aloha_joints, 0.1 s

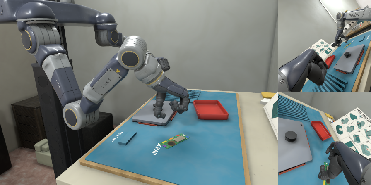R joints 12 38 -3 91 33 -101 -38, 543 -180 898, 1 3 -100, 73 68 3, 28, tips 16 17 109, 16 77 109, 6 43 74, -10 41 66, -22 39 59. L joints 84 76 -116 131 -3 -13 68, 419 106 950, 47 -40 -79, -60 51 -61, 0, tips 21 -44 80, 17 -48 124, 6 -44 75, -10 -40 66, -22 -39 60. Torso joints 527. Base. Camera 683 -716 1140, -40 87 -28, 91 40 -5
[1.458, 1.334, -2.022, 2.283, -0.050, -0.235, 1.185, 0.00, 0.021, -0.044, 0.080, 0.017, -0.048, 0.124, 0.006, -0.044, 0.075, -0.010, -0.040, 0.066, -0.022, -0.039, 0.060, 0.209, 0.668, -0.060, 1.580, 0.568, -1.756, -0.656, 0.29, 0.016, 0.017, 0.109, 0.016, 0.077, 0.109, 0.006, 0.043, 0.074, -0.010, 0.041, 0.066, -0.022, 0.039, 0.059, 0.527, 0.000, 0.000, 0.000]

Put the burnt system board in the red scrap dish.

[1.459, 1.335, -2.022, 2.284, -0.049, -0.235, 1.186, 0.00, 0.021, -0.045, 0.080, 0.017, -0.047, 0.125, 0.006, -0.044, 0.075, -0.010, -0.041, 0.067, -0.022, -0.039, 0.060, 0.289, 0.784, -0.054, 1.340, 0.691, -1.782, -0.945, 0.27, 0.016, 0.019, 0.107, 0.016, 0.075, 0.108, 0.007, 0.043, 0.075, -0.010, 0.040, 0.066, -0.021, 0.039, 0.059, 0.527, 0.000, 0.000, 0.000]
